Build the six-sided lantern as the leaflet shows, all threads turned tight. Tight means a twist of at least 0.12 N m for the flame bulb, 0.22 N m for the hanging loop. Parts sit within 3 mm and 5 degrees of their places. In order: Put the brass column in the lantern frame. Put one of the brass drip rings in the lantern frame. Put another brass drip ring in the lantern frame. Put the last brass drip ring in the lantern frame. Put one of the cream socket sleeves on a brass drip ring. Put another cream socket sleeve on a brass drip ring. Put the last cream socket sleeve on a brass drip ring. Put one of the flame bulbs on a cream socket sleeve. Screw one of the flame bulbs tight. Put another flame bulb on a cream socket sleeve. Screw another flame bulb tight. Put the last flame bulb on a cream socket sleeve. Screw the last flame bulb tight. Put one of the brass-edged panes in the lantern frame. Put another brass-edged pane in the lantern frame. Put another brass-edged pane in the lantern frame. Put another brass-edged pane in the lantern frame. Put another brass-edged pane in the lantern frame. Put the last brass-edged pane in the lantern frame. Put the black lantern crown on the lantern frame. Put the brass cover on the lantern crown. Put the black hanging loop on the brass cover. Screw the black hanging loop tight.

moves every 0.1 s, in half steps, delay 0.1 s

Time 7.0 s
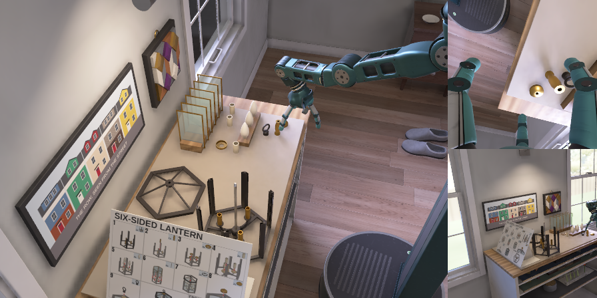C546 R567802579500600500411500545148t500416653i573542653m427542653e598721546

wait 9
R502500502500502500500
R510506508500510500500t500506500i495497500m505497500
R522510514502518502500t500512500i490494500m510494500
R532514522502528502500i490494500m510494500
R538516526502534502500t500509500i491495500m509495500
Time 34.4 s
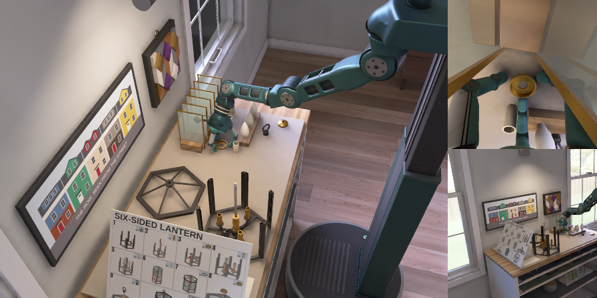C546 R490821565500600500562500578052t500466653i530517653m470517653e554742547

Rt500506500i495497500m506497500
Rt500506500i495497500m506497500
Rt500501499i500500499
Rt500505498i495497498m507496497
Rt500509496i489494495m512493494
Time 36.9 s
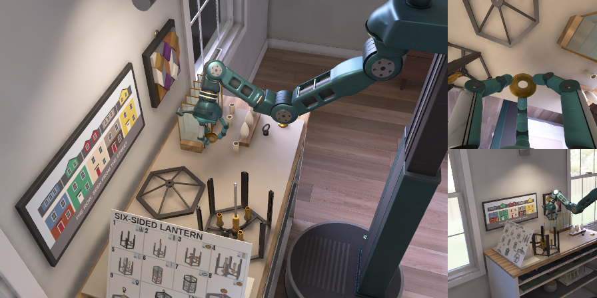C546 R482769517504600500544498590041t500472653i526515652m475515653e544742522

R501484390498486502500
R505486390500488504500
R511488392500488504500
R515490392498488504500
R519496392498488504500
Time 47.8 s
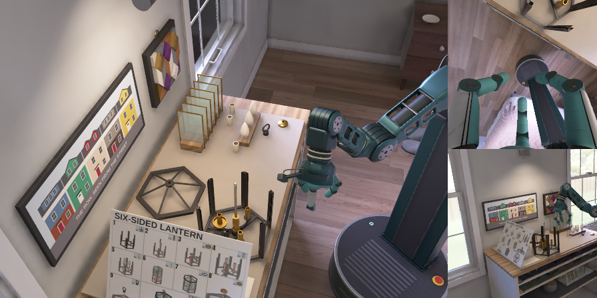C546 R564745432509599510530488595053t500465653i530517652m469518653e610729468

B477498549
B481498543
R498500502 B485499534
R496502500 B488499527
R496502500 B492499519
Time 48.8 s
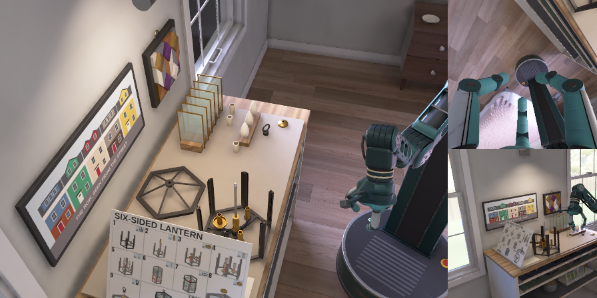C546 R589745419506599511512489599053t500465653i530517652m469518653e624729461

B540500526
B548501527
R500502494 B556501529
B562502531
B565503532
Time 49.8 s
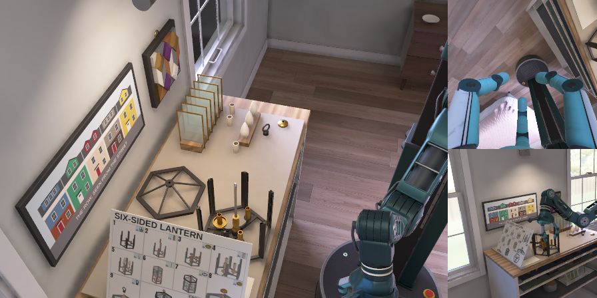C546 R573746351505599512494488599053t500465653i530517652m469518653e601729397

B552503520
B545502515
R500498504 B536502510
B526502507
B515502504
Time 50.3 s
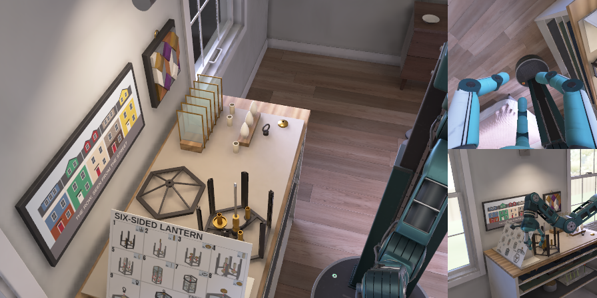C546 R570746323504599513487488598053t500465653i530517652m469518653e595729374

hold
hold
hold
hold
hold
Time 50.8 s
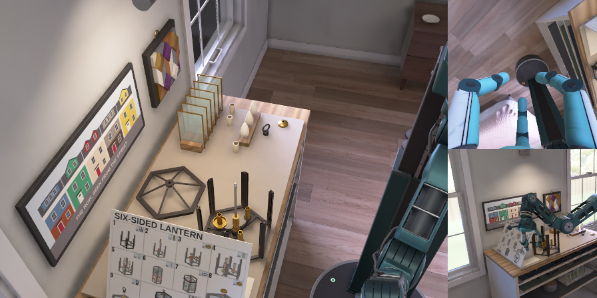C546 R570745323504599512487488599053t500465653i530517652m469518653e594729373

hold
hold
hold
hold
hold
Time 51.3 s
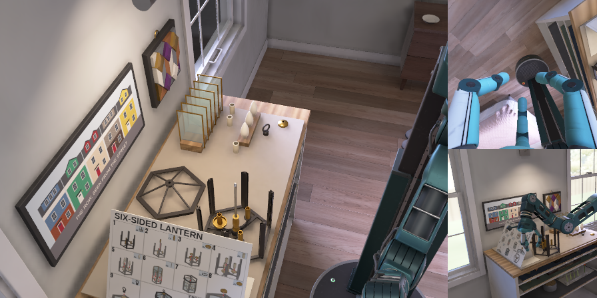C546 R570746322504599512487488598053t500465653i530517652m469518653e594729373

B501500499
B504500492
B509500481
B515500467
R496502498 B522499454
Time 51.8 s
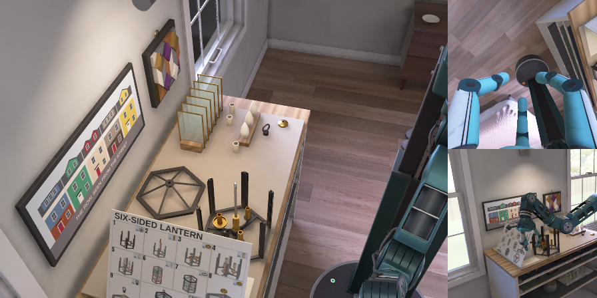C546 R564745322504599512491488599053t500465653i530517652m469518653e590729372

R494504498 B527498441
R492504498 B531498431
B534497424
R498498502 B538496418
B540496415
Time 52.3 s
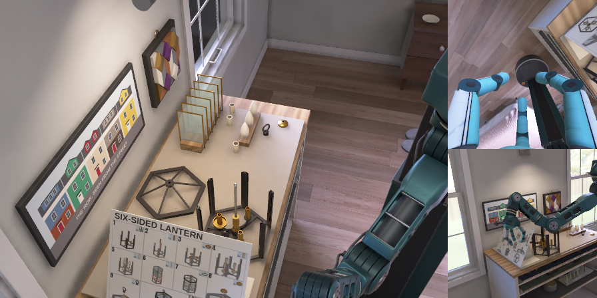C546 R531746328507599511511488599053t500465653i530517652m469518653e564729373

R498500502 B541495415
B542495415
B541495418
B539495424
B536496430
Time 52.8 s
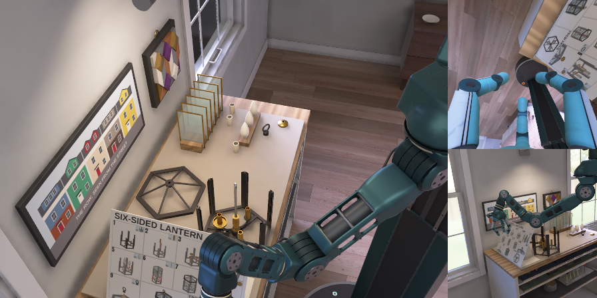C546 R486746351510599509540488591053t500465653i530517652m469518653e531729383

R502498502 B533496440
B529497447
B524497457
R502498498 B518498469
R504498498 B512498479
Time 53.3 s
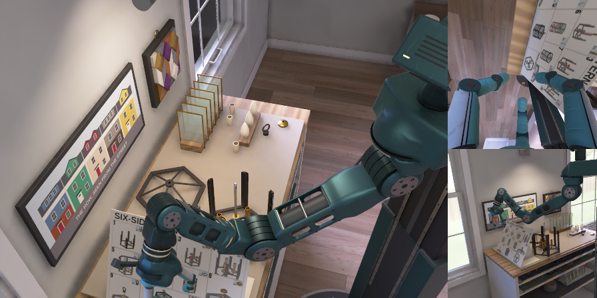C546 R460746373512599506558488580053t500465653i530517652m469518653e513729394

B506498489
R506498498
hold
hold
R500500500
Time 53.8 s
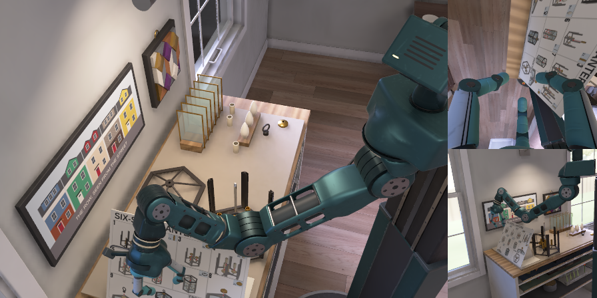C546 R458745376511599506560488579053t500465653i530517652m469518653e511729395

hold
hold
hold
hold
R496498524500506500500t500498500i501501500m499501499 B500500500
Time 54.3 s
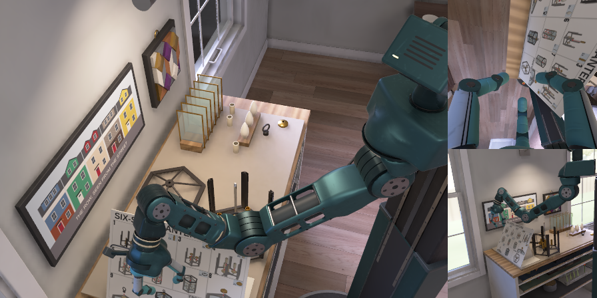C546 R457746376511599506561488579053t500465653i530517652m469518653e511729395

R488498552500514500500
R482496578502520502500
R481496596502524502500
R483494604502526502500
R487494604502526502500
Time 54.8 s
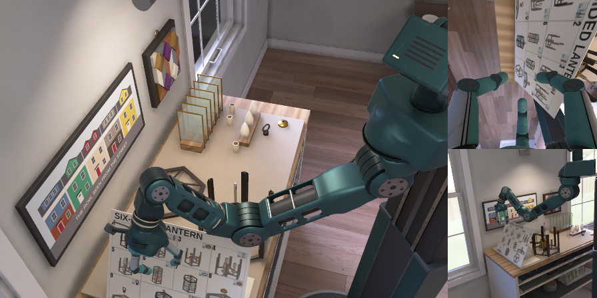C546 R454745394511599505573488568056t500464653i531518653m468518652e510729407

R491494602502524502500
R493496602502524502500
R493498604502524502500
R495502604502524502500
R495514600502522502500
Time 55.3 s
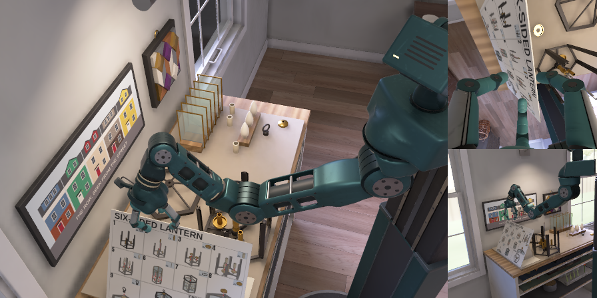C546 R452744423511599504586489549056t500464653i531518653m468518652e511728422

R493530596502522502500
R488554580502520504500
R484574562502518504500
R484590544502518504500
R484598532500518506500
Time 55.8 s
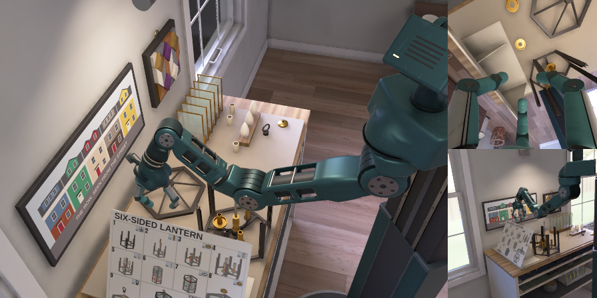C546 R450757445509600503595490531056t500464653i531518653m468518652e516733431

R488602522500516506500
R490602516500516506500
R492604510500516506500
R494604506500516508500
R498600500500514508500
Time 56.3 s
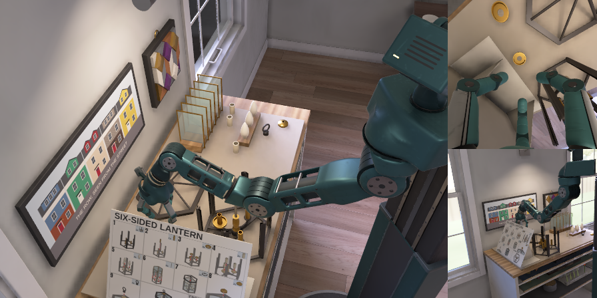C546 R447785450505600501599495516056t500464653i531518653m468518652e523742430

R500596496500514508500
R500580494498512506500
R502562496498508504500
R502544498
R502532500
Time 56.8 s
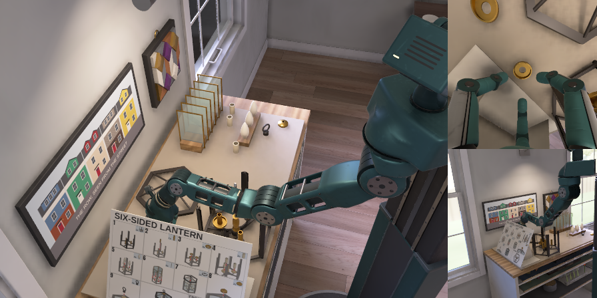C546 R447807449500600499600500506056t500464653i531518653m468518652e527746428

R500518500
hold
hold
hold
R500524500
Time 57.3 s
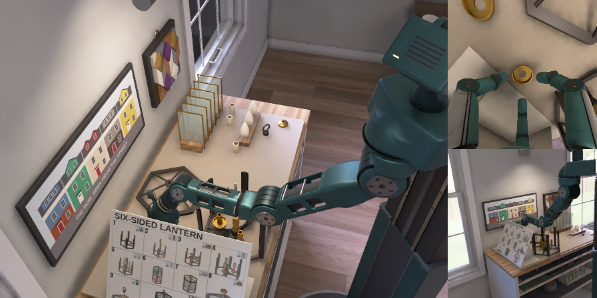C546 R447810449500600500600500506056t500464653i531518653m468518652e526746428

R500546500
R500546500
R498534502502500502500
R500524500
R500516500
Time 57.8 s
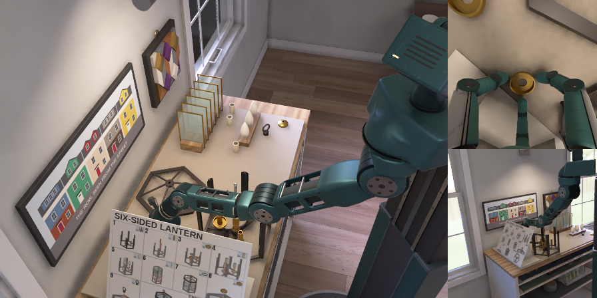C546 R447820449500600500600500506056t500464653i531518653m468518652e524744429

R500508500
hold
hold
Rt500505500i496497500m504498500
hold
Rt500505500
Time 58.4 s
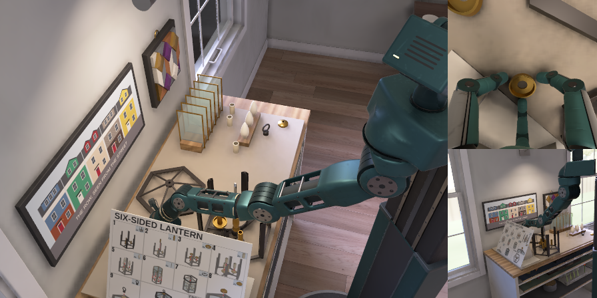C546 R447821449499600500600501506053t500466653i530517653m470517652e524743429

Rt500505500i495497500m504498500
Rt500505500m504498500
Rt500502500i495497500
Rt500503499i496498498m503498499
Rt500507497i491495496m508495497
Rt500512496i486492494m513492495
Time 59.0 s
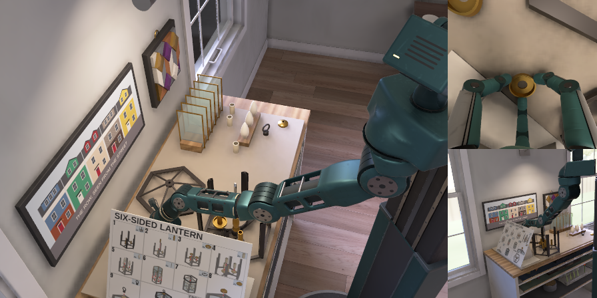C546 R447821449499600500600500506044t500470653i526515653m473516652e524743429

Ri486492494m514492494
R500486500t500511496
R500458500
R500428500m513493495
R502406498498498498500
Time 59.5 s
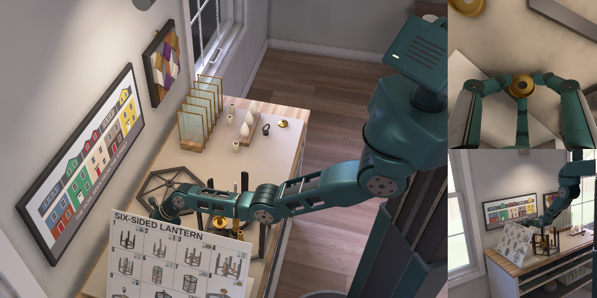C546 R447815449499600500600501506042t500472652i525515652m474515652e527746428

R508394494498496494500
R514392490498494492500
R522392486496492494500
R530394484494492498500
R540398480492492504500
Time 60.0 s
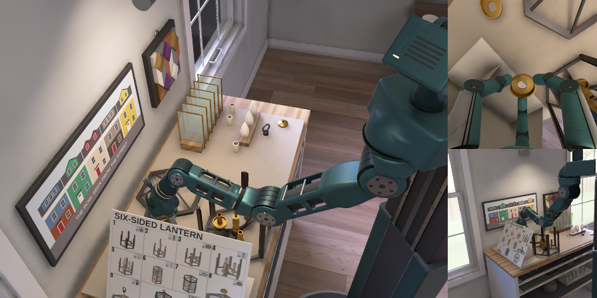C546 R450787447502600498599498511042t500472652i525515652m474515652e527746428

R552406474492490508500
R566420470492490508500
R580438466490488510500
R592458463488488510500
R600476463488488508500
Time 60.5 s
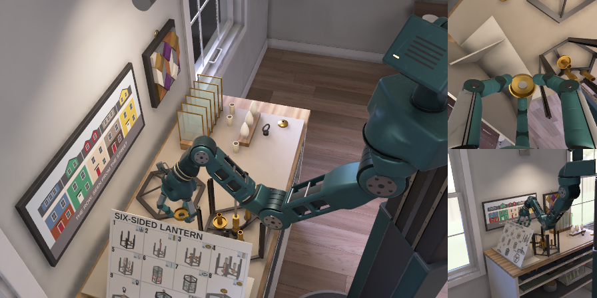C546 R467765438493599491598508520042t500472652i525515652m474515652e536754428

R604490465488488506500
R606500467490490506500
R606508481490496504500
R606514505490506500500
R588524531496516496500
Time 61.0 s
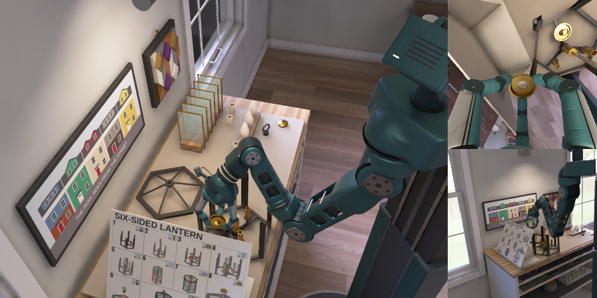C546 R495764430487598482595517525042t500472652i525515652m474515652e555765426

R556534552504524490500
R526542556514524484500
R504546544522520480500
R496548528524512482500
R496552514518506488500
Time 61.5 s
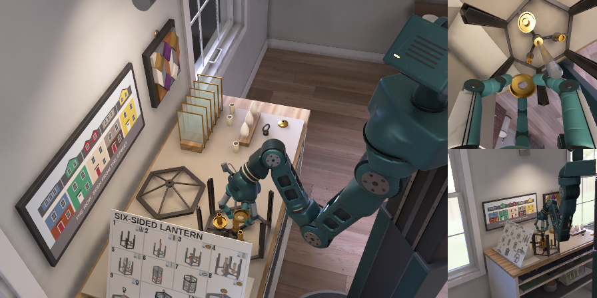C546 R506775443498600496600503507042t500472652i525515652m474515652e562768422

R500550506
R502540502
R502526500
R500512500
R498502500502500500500
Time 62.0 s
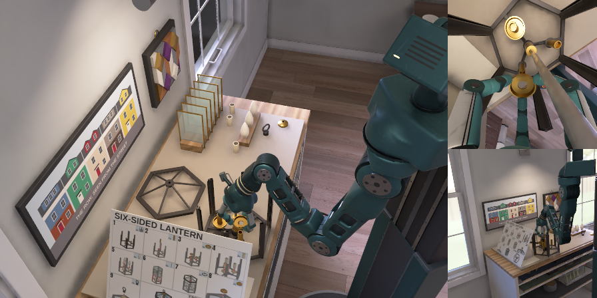C546 R506785444500600499600500506042t500472652i525515652m474515652e567769418

R498500500
hold
R500512500
R500534502
R500546502
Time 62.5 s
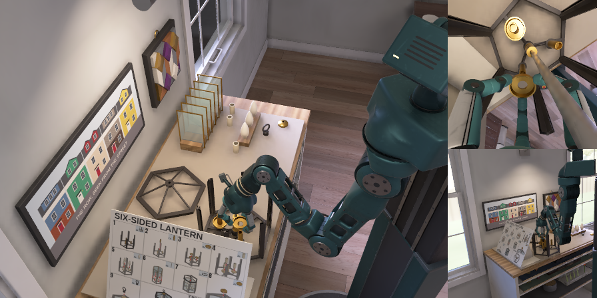C546 R506787444500600500600500506042t500472652i525515652m474515652e569770417

R500542500498500502500
R498530500
R500522500
R500516500
R500512500
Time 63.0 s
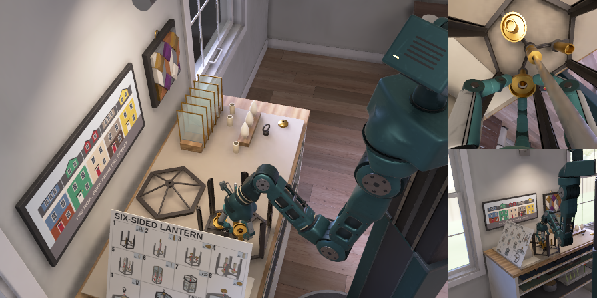C546 R506796444499600499600501506042t500472652i525515652m474515652e573771415

R500506498
R500502498
R500500500
hold
hold
R500518500
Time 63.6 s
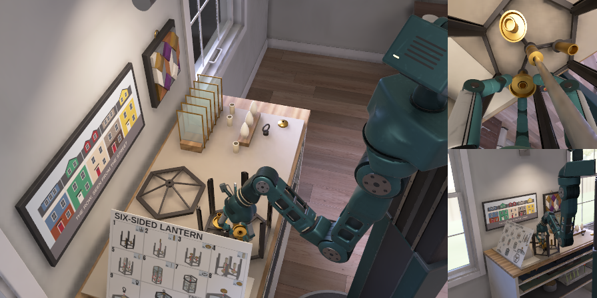C546 R506797444499600499600501506042t500472652i525515652m474515652e573771415

R502536500502500498500
R502542500
R500536500
R500528500
R500520500
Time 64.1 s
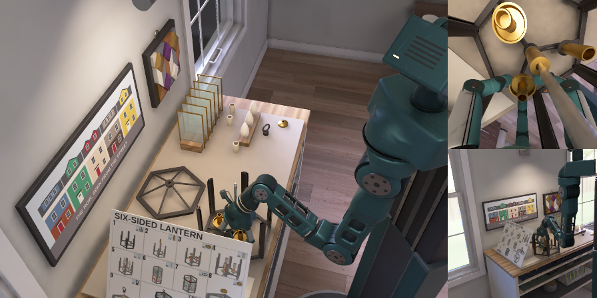C546 R506806444500600500600500506042t500472652i525515652m474515652e576771413

R500514500
R500510500
hold
hold
hold
Rt500505498i493496498m507496498
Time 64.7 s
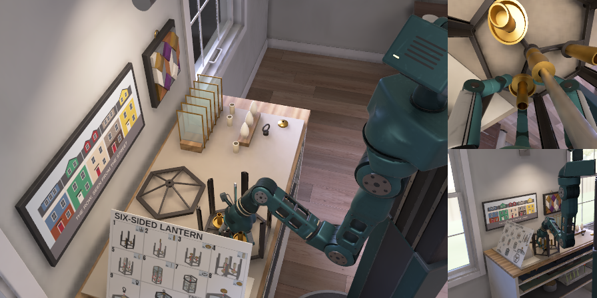C546 R506809444500600500600500506042t500472652i525515652m474515652e577771412

Rt500501500i499500500m501500500
Rt500499500i501500500m499500500
Rt500499500i501501500m499501500
Rt500498500i502501500m498501500
Rt500497500i502501500m498501500
Rt500497500i502501500m498501500
Rt500497500i502501500
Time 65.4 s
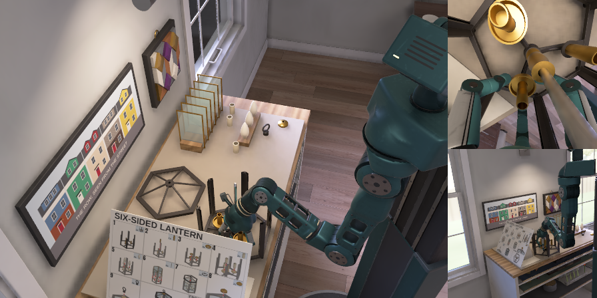C546 R506808444500600500600500506049t500468653i528516653m471517652e577771412

hold
hold
R500488500
R500468500
R500444500
R500424500
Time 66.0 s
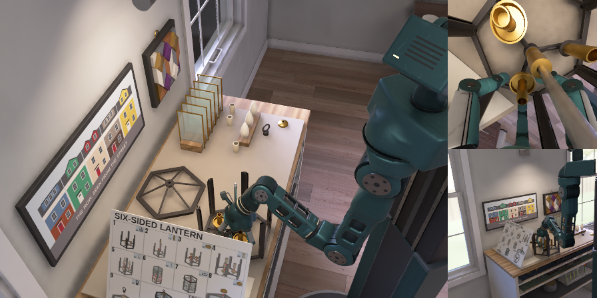C546 R506804444500600500600500506052t500466653i530517653m470517652e575771413

R498412500
R498406500
R500410500
R500420500
R500442500
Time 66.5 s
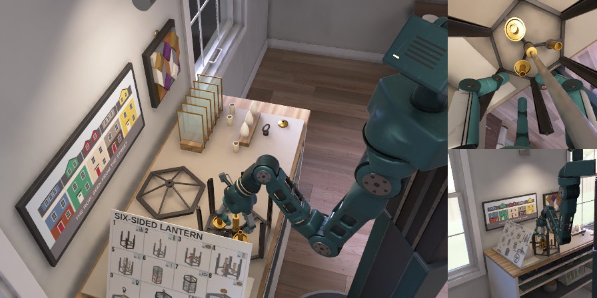C546 R506780444500600500600500506052t500466653i530517653m470517652e563768421

R500474500
R500494500
hold
hold
R490480510498502506500t500495500i505503500m495503500
